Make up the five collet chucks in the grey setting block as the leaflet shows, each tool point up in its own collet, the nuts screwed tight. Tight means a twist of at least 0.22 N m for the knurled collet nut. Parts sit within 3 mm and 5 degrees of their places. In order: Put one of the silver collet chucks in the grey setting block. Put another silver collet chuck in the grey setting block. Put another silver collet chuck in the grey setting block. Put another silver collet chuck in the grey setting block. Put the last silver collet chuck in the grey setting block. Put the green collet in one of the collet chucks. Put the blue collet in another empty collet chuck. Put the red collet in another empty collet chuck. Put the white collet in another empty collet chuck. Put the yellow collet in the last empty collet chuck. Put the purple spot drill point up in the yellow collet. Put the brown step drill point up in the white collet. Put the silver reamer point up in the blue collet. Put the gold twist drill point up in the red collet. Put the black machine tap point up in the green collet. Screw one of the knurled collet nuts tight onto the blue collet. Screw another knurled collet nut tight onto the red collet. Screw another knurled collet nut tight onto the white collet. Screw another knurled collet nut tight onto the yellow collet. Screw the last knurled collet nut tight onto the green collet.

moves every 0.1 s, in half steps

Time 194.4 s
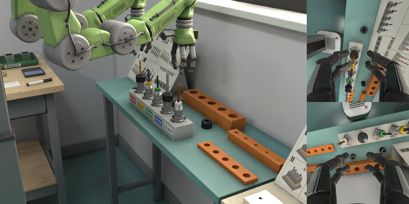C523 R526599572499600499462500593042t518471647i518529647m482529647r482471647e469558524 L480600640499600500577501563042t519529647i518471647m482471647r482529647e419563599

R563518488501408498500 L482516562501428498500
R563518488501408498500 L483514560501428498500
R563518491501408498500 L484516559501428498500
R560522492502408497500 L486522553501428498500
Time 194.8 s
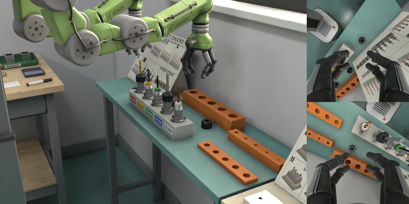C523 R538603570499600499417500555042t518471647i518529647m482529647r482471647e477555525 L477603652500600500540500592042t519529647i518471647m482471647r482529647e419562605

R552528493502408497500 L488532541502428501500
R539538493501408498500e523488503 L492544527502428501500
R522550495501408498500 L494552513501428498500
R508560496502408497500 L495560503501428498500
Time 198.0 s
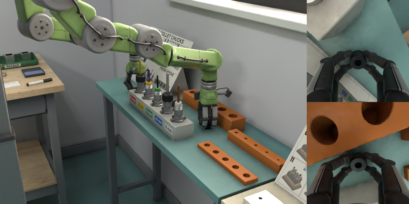C523 R548655569500600500511500401022t519482646i518520646m482520646r482484647e488563529 L476655659500600500403500523025t519520647i518480646m482482647r482519647e420572609

Rt500528487i500464481m500462480r500534480 Lt500481492i500525490m500523489r500476489
R498494496t499526488i500465482r500532482 L498488499t500481493i500526489m500525489r500475489
R497488498m500465481 L498472499r500476489
R497474498r500532482 L498446499
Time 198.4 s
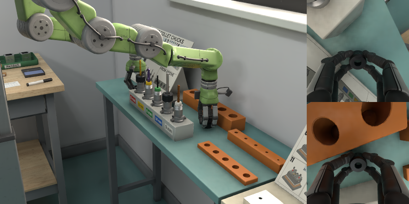C523 R548653570500600500511500401017t520484646i518518646m482518646r482485646e488563529 L476651659500600500403500523020t519518646i518481646m482483646r482517646e420572609

R495462496 L498414496
R495446496 L498388496t499481491i500528487m500526487r500473487
R495432496 L498376496t499479490i500532485m500530485r500470485
R495424496500498500500 L499374494499496502500t499476488i500534482m500533482r500467482
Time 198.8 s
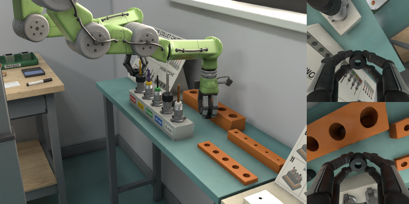C523 R548641569501600500512500401017t520484646i518518646m482518646r482485646e485561527 L476628659501600501403501523020t519517646i518482646m482484646r482517646e418564607

R495422496 L506374489499486502500
R489420494500494500500 L519390476499468502500e517454501
R482420491500488500500 L534420458499444502500i500534482m500532483
R471426485499480502500 L542448444499424502500e526484490
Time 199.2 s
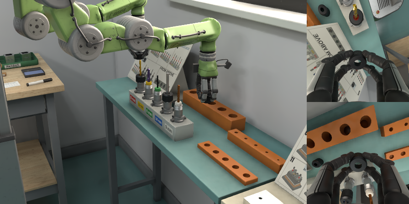C523 R545625568501600501518501402017t520485646i518518646m482518646r482485646e481555525 L481608653500600501400500492019t519517646i518482646m482484646r482516646e420554606

R462432480499474502500 L547470435497414500500
R456436478499470502500 L549480434498412499500e530498485
R449440475499464502500 L549482434500410500500
R446444472499462502500e480488489 L547484435500408500500e531494484
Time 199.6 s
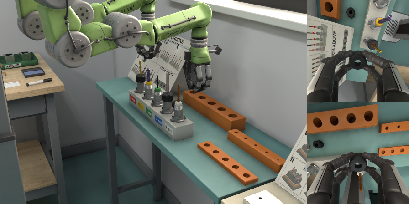C523 R537613564501600501537500407017t520485646i518518646m482518646r482485646e472552519 L491604641499600500420500440019t519517646i518482646m482484646r482516646e425552602

R444448471499460502500e486498492 L547484435500408497500e528490484
R444450471499460502500e485504490 L535486433500410497500e519494479
R446450472497462500500e485500490 L516488431498410499500e504500475
R450460476497464500500 L493494428498410499500e488514470
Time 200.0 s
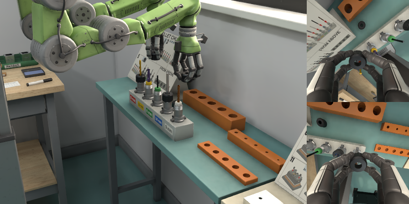C523 R526602559501600500562500421017t520485646i518518646m482518646r482485646e463553514 L498602627500600500475500403019t519517646i518482646m482484646r482516646e428552597

R456472481500468500500e485494490 L476494427500410500500e472522468
R466490485499470502500 L466500430500410500500e468528470
R476512489499470502500 L467508438498414499500e470532474
R487522494499474502500 L475514457497430500500e478528483
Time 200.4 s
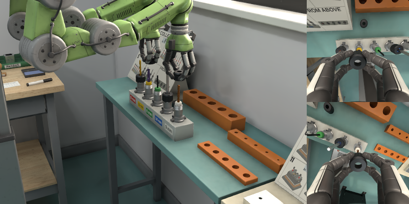C523 R519601555501600500580500440017t520485646i518518646m482517646r482485646e458555511 L492603611501600500545500411019t519517646i518482646m482484646r482516646e421557590

R495520496499484502500 L486520479499452502500
R500512500500492500500 L498516493499474502500
L498506499499490502500
hold
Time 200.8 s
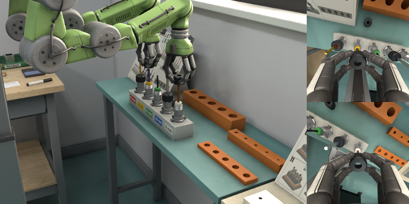C523 R519604555501600500583500444017t520485646i518518646m482517646r482485646e458557510 L492605610500600500560500420019t519517646i518482646m482484646r482516646e419560589

R495496496500500500500
hold
hold
hold
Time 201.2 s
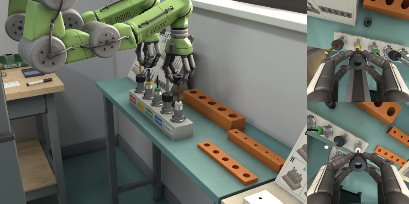C523 R519603555500600500583500444017t520485646i518518646m482517646r482485646e457557510 L491605610500600500559500420019t519517646i518482646m482484646r482516646e419559589

L500500500
R499500502 L499502502
L497500500
hold
hold
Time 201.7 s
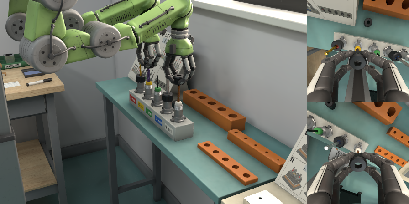C523 R519604555500600500583500444017t520485646i518518646m482517646r482485646e458557510 L492606610500600500559500420019t519517646i518482646m482484646r482516646e419560589

R497508498 L494510498501500498500
R497518498e502520501 L494522498e496508499
R497526498 L494530498
R497530498 L496534499
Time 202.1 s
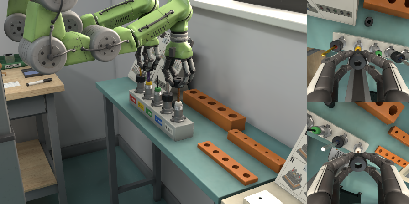C523 R519607555500600500583500444017t520485646i518518646m482517646r482485646e457560510 L491610610500600500559500420019t519517646i518482646m482484646r482516646e418561589

R498532499 L497536500
R498532499 L497538500
R497538498 L498546499
R497548498 L498550499
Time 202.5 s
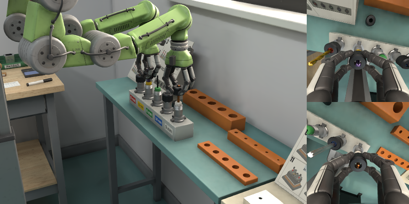C523 R519615555500600500583500444017t520485646i518518646m482517646r482485646e457564510 L491619610500600500559500420019t519517646i518482646m482484646r482516646e417566588

R497548500 L497540498
R497542500 L498524499
R497530498 L498516499
R497520498 L496512499
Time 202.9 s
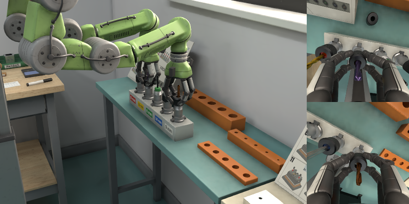C523 R519624555500600500583500444017t520485646i518518646m482517646r482485646e456569510 L491626610500600500559500420019t519517646i518482646m482484646r482516646e417569588

R498512499 L496506499
R497510500
hold
R497502500 Li501534482m501532483r501468483
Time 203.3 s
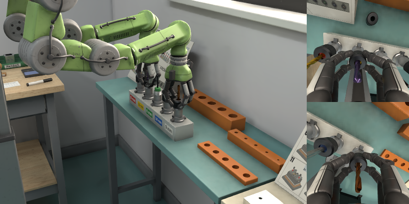C523 R519626555501600500583500444017t520485646i518518646m482518646r482485646e456570509 L491626610501600500559500420019t519517646i518482646m482484646r482516646e417569588

Li501534482m501532483r501468483
Li501534482m501532483r501468483
R497502500500508500500 L496502499500506500500i501534482m501532483r501468483
R497502500500548500500 L494502501500548500500i501534482m501532483r501468483
R497502500500592500500 L494502501500592500500i501534482m501532483r501468483
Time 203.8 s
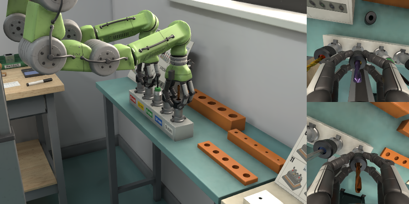C523 R519626555501600500574499433017t520485646i518518646m482518646r482485646e456570510 L491626610501600500548500412019t519517646i518482646m482484646r482516646e417570588

R499502502502614501500 L496502502502614501500i501534482m501532483r501468483
R499502502503618500500 L496502502502618501500t498477489i501534482m501531483r501468483
R499502502501618498500 L496504502500620503500i501534482m501531483r501468482
R499502502500620500500 L496504502500620503500i502534482m502532483r502468483
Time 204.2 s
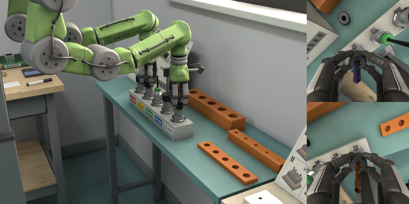C523 R519626555501600501510500401017t520485646i518518646m482518646r482485646e457574510 L491626610501600501476501403019t519517646i518482646m482484646r482516646e417573588

R500502500500620500500 L496502502500618500500i502534482m502532483r502468483
R500502500500620500500 L496502502500618500500i502534482m502532483r502468483
R498502499500620500500 L496502502502618501500i502534482m502532483r502468483
R498502499500618500500 L496504502502618501500i502534482m502532483r502468483
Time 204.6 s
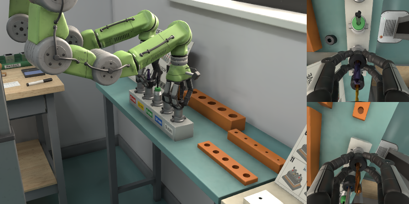C523 R519627555500600500423500436017t520485646i518518646m482517646r482485646e458578510 L491626610501600500406501466019t519517646i518482646m482484646r482516646e417576589

R498502499500620500500 L496502502502618501500i502534482m502532483r502468483
R498502499501620498500 L496502502502618501500i502534482m502532483r502468483
R498502499500620500500 L498504503502620501500i502534482m502532483r502468483
R498502499500620500500 L497502500502620501500i502534482m502532483r502468483
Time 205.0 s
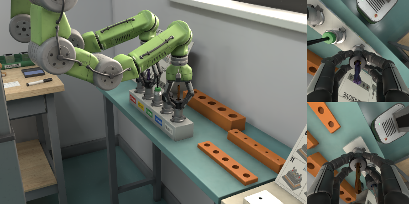C523 R519627555501600500402500518017t520485646i518518646m482517646r482485646e458582511 L491626611501600500414501550019t519517646i518482646m482484646r482516646e418578589

R498502499500618500500 L497502500502618501500i502534482m502532483r502468483
R497502498500618500500 L497504500502618501500i502535482m502532483r502468483
R497502498500618500500 L497502500502618501500i502534482m502532483r502468483
R497502498500618500500 L497502500502618501500i502534482m502532483r502468483
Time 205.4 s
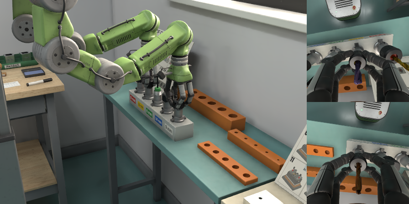C523 R519627555501600500441500581017t520485646i518518646m482517646r482485646e459585511 L492627610500600500472500596019t519517646i518482646m482484646r482516646e419581589

R496502499500620500500 L497502500501618498500i502534482m502532483r502468483
R496502499500620500500e500508500 L497502500501618498500i502534482m502532483r502468483
R496502499502618501500 L496502499502618501500i502534482m502532483r502468483
R496502499502618501500 L496502499502618501500i502534482m502532483r502468483
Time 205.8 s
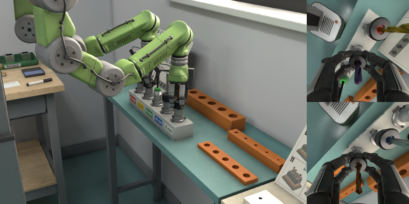C523 R519627555500600500535500594017t520485646i518518646m482517646r482485646e460588512 L492627610500600500564500577019t519517646i518482646m482484646r482516646e420584589

R496502499500618500500 L496502499500618500500i502534482m502532483r502468483
R494502501500618500500 L496502499500618500500i502534482m502532483r502468483
R494502501500618500500e500502500 L496502499500618500500i502534482m502532483r502468483
R496502502500612500500 L494502501500610500500i502534482m502532483r502468483
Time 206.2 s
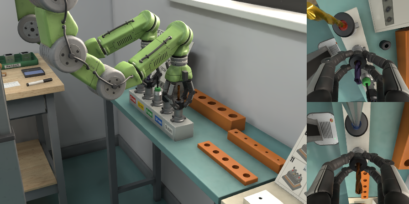C523 R519627555500600500594500534017t520485646i518518646m482518646r482485646e460590512 L491627610500600500600500500019t519517646i518482646m482484646r482516646e421587589

R497502500500570500500 L494502501500570500500i502534482m502532483r502468483
R497502500500526500500 L497502500500526500500i502534482m502532483r502468483
Li502534482m502532483r502468483
Li502534482m502532483r502468483
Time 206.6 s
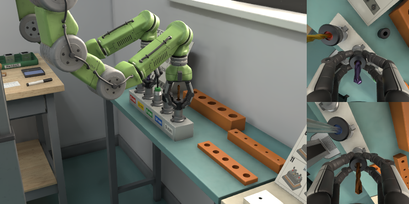C523 R519627555500600500600500502017t520485646i518518646m482517646r482485646e460590512 L491627610500600500595500469019t519517646i518482646m482484646r482516646e421588589

Ri500468483m500466482 L497504500t499482492i501527487m501525488r501475488
Rt499516492i500476489m500475488r500523488 Lt500494498i501510497m501509497r501491497
Rt499501498i500493497m500493497r500504497 Lt500501500i500500501m500500501r500501500
Rt499491500i500506500m500507500r500491500 Lt500501500i500499500m500499500
Rt499490501i500508501m500509501r500489501 Lt500501500i500498500m500499500r500501500
Rt498490501i500509501m500509501r500488501 L497502500t500502500m500498500r500501500
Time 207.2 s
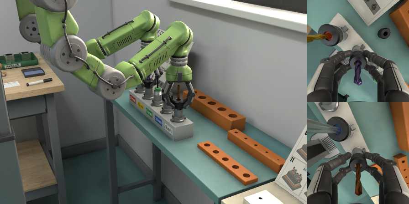C523 R519627555500600500600500503032t519476646i518524646m482524646r482477646e460590512 L491627610500600500595500469025t519520646i518479646m482481646r482519646e421588589

Rt499495501r500493501 Lt500505500i500495500m500494500r500506500
Rt499499500i500502500m500501500r500498500 L496500499t499507500i500494500m500492500r500507500
Rt500501500i500499500r500501500 Lt499504500i500496500r500507500
Lm500497500r500503500
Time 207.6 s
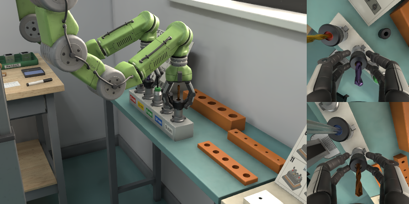C523 R519627555500600500600500503037t518473647i518526646m482527647r482473646e460590512 L491627610500600500595500469036t518526646i518474646m482474646r482527646e420588589

hold
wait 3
R498498499500492500500 L498498499500492500500
R497498498500454500500 L498498499500454500500e503500500
R497498498500412500500 L500498500500412500500
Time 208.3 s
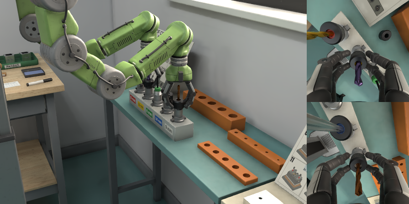C523 R519627555500600500599500517036t518474647i518526646m482527647r482474646e460590512 L491627610500600500599500483036t518526646i518474646m482474646r482527646e421588589

R498496499500390500500 L500496500501390498500
R498498499500386500500 L497496500500386500500
R498496499500386500500 L497496500498386499500
R498496499500386500500 L499498502498386499500
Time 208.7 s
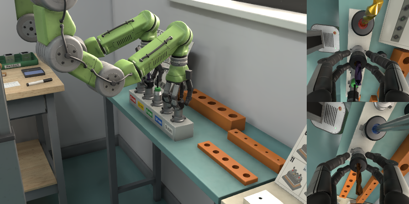C523 R519627555500600500555500584036t518474647i518526646m482527647r482474646e459587511 L491627610500600500579500561036t518526646i518474646m482474646r482527646e420585589

R500496500500386500500 L499498502500386500500
R500498500500386500500 L498496499500386500500e502492501
R498498499500386500500 L497496498500386500500
R498496499498386499500 L497496500500386500500
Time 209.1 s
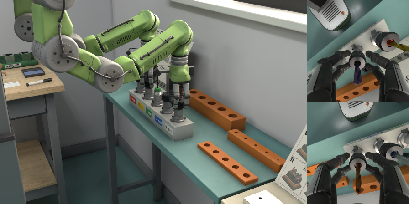C523 R519626555500600500473500596036t518474647i518526646m482527647r482474646e459584511 L491626610500600500507500600036t518526646i518474646m482474646r482527646e419582589

R498496499498388499500 L497498500500386500500
R497496500500388500500 L497496500500388500500
R497498500500386500500 L497496500500388500500
R498498499500386500500 L497498498498386499500
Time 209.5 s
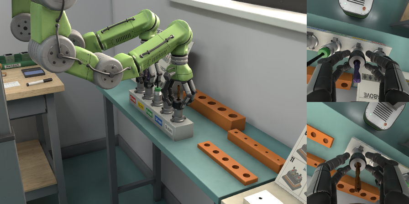C523 R519626555500600500410500544036t518474647i518526646m482527647r482474646e458580511 L491626611500600500430500572036t518526646i518474646m482474646r482527646e419578589

R497496500500386500500 L498498499498386499500
R497496500500386500500 L497496500500386500500
R498496499501388498500e500492500 L497496500500386500500e500488500
R497498498500386500500 L497498498500386500500
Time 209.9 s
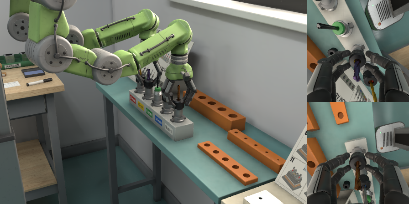C523 R519626555500600500407500463036t518474647i518526646m482527647r482474646e458577510 L491626611500600500400500495036t518526646i518474646m482474646r482527646e418575589

R498498499500386500500 L497496498501386498500
R497496500500386500500 L498496499501386498500
R497496498501388498500 L498498499498388499500
R498496499501386498500t500503500i500498500m500497500r500502500 L498496499498388499500t500498500i500502500m500502500r500498500
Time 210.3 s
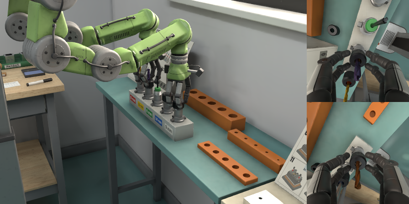C523 R519625555500600500457500410036t518474647i518526646m482527647r482474646e457574510 L491625611500600500429500429036t518526646i518474646m482474646r482527646e417571588

R498496499498386499500t500505500i500495500m500495500r500505500e500492500 L497496498500386500500t500496500i500505500m500505500r500496500e500486500
R497496500498386499500t500505500m500495500 L498496499500386500500t500496500
R498498499500386500500t500505500i500496500m500495500r500505500 L498498499500386500500t500495500i500505500m500505500r500496500
R498498499500394500500t500505500i500495500m500495500r500505500 L498498499500394500500t500498500i500505500m500505500r500496500
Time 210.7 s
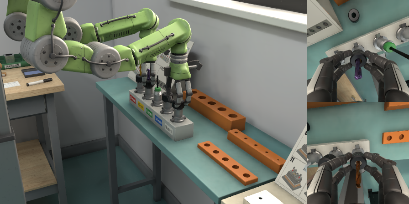C523 R519625555501600500538500408027t518479647i518522646m482522647r482478646e457572510 L491625611500600500505500400028t518523647i518478646m482478646r482523646e417567588

R498498499500434500500t500505500i500495500m500495500r500505500 L498498499500434500500t500501500i500505500m500505500r500496500
R497498500500476500500t500501500i500499500m500499500r500501500 L497498500501476498500i500499500m500505500r500496500
Rt500509497i500486495m500486495r500514495 Lt500494498i500506498m500506498r500494498
Rt500518492i500473488m500473487r500527488 L496498499500500500500t500486495i500517493m500516493r500483493
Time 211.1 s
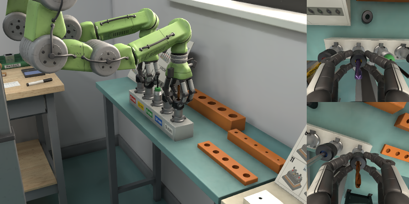C523 R519625555500600500572500430022t519482647i518520647m482519647r482480647e457570510 L491625610500600500544500410026t518523647i518481647m482482647r482521647e417565588

R498498499t500524488i500464481m500464480r500535481 Lt500480493i500526489m500524489r500475489
Ri500466482m500466481r500533482
Rt499521489m500468483 Lt500484494i500524489m500521490
Ri500468483
R496494499
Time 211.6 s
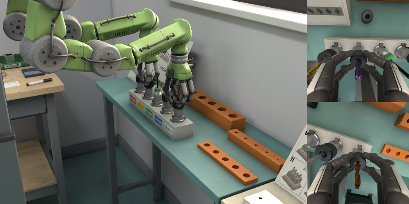C523 R519625555500600500571500430017t520485645i518518646m482516646r482483646e457570510 L491625610500600500544500410019t519519646i518483646m482485645r482518645e417565588

R496492499 L498496499m500520491
hold
R497492500
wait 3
R498492499500546500500 L497496500500546500500
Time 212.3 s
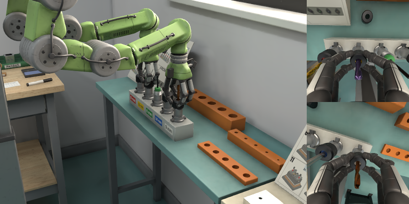C523 R519625555500600500571500430017t520485645i518518646m482516646r482483646e456570510 L491625610500600500544500410019t519519646i518483646m482485645r482518645e417565588

R498494499500594500500 L497498500500594500500
R497494500501612498500e502494501 L496498499500612500500t499484493i501525488m501522490r501476490e504526501
R496494499501614498500 L497498498500614500500t499481492i501529486m501525488r501473488
R496494499501614498500 L496498499500614500500t499479490i501532483m501528485r501470485
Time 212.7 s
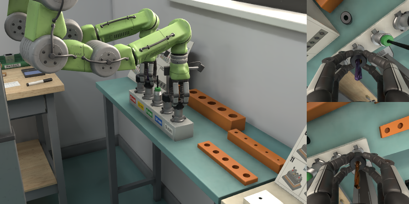C523 R519625555500600500505500400017t520485645i518518646m482516646r482483646e456571510 L491625610500600500471500404019t519518646i518483646m482485645r482518645e417570588

R496496499500614500500 L496500499500614500500t499478490i501533482m501529484r501469484
R496496499500614500500 L496500499500614500500i501533482m501529484r501469484
R498496499500614500500 L496500499500614500500i501533481m501529484r501469484
R498496499500614500500 L494498501502614501500
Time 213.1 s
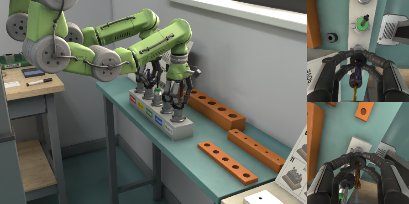C523 R519625555500600500436500423017t520485645i518518646m482516646r482483645e457575510 L492625610501600500414500449018t520517645i518483646m482485645r482517645e417573589

R496494499500614500500 L494498501502614501500
R496494499501614498500e505506504 L494500501502614501500t498479490i501533482m501529484r501470484e506522502
R496496499501614498500i501468483m501469484r501532483 L494500501500614500500
R496494499500614500500i501468483m501469484r501532483 L494498501502614501500
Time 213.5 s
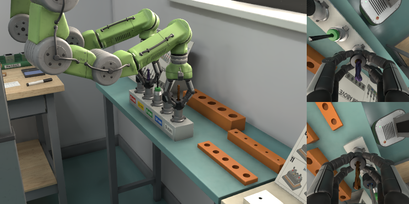C523 R519625555501600500400501507017t520485645i518518646m482516646r482483646e457578510 L492625610501600500408501540018t519517645i518483646m482485645r482517645e418577589

R497496500500614500500i501468483m501469484r501532483 L494500501502614501500i501533482m501530484r501470484
R497496500500614500500i501468483m501469484r501532483 L494500501502614501500i501533482m501530484r501470484
R497494500500614500500i501468483m502469484r501532483 L493500502502614501500i501533482m501530484r501470484
R497494500500614500500i502468483m502469484r502532483 L495500503502614501500i501533482m501530484r501470484
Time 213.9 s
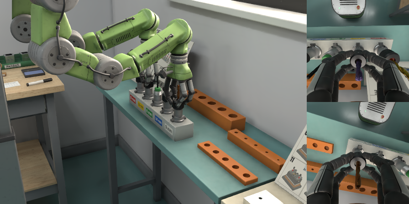C523 R519625555500600500439500579017t520485645i518518646m482516646r482483646e458582511 L491625610501600500469501595018t519517645i518483646m482485645r482517645e418580589

R497496500500614500500i502468483m502469484r502532483 L495500503502614501500i501533482m501529485r501470485
R497496500500614500500i502468483m502469484r502532483 L495500503502614501500i501533482m501529485r501470485
R496494499500614500500i502468483m502469484r502532483 L495500503503614500500i501533482m502529485r502470485
R496494499500614500500i502468483m502469484r502532483 L496500502503614500500i502533482m502529485r502470485
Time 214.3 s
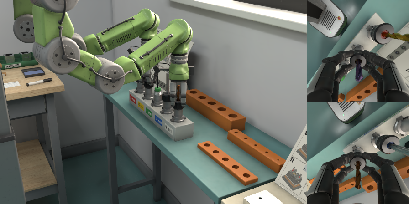C523 R519625555500600500508500600017t520485645i518518646m482516646r482483646e459585511 L491625610500600499541500591018t519517645i518483646m482485645r482517645e419583589

R497496500501614498500t498521490i502468483m502469484r502532483 L496500502503614500500i502533482m502529485r502470485
R497496500500614500500i502468483m502469484r502532483e503498502 L496500502502614501500i502533482m502529485r502470485
R497496500502614501500i502468483m502469484r502532483 L496498502502612501500i502533482m502529485r502470485
R497496500500614500500i502468483m502469484r502532483e502496501 L498500503501612498500i502534481m502529484r502470484
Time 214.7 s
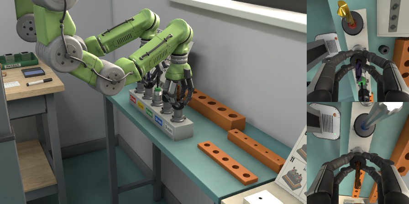C523 R519625555500600500586500551017t520485645i518518646m482516646r482483645e459587512 L491625610500600500598500520018t519518645i518483646m482485645r482517645e420585589

R497494500500606500500i502468483m502469484r502532483 L498498503501606498500i502534481m502529484r502470484
R497494500500566500500i502468483m502469484r502532483 L496498502500568500500i502533482m502529485r502470485
R497496500501524498500i502468483m502469484r502532483 L497498500500526500500i502533481m502529484r502470485
Ri502468483m502469484r502532483 Li502533482m502529485r502470485
